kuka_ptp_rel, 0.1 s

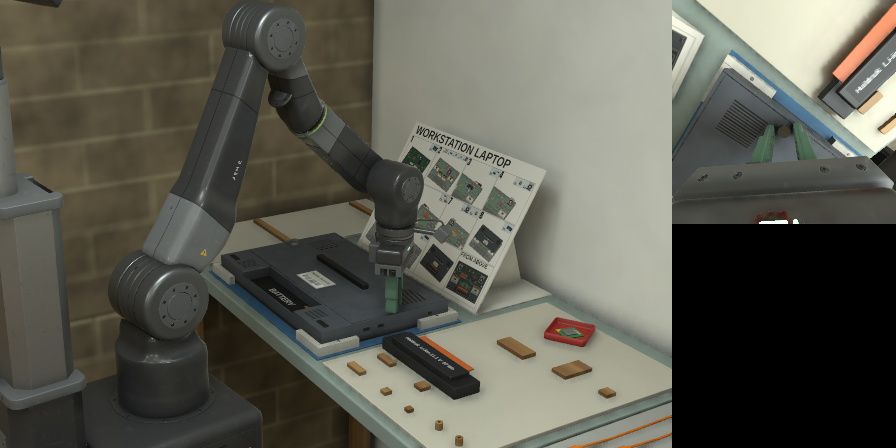R joints -4 36 95 0 48 -123, 514 -34 53, 0 0 -100, -80 -60 0, 27. Torso joints 480. Base. Camera -621 -1328 827, 58 74 -34, 79 -61 1

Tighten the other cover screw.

PTP_REL {A1 0.02, A2 -0.06, A3 -0.04, A4 -0.01, A5 0.15, A6 -10.87}
GRIP(0.0)
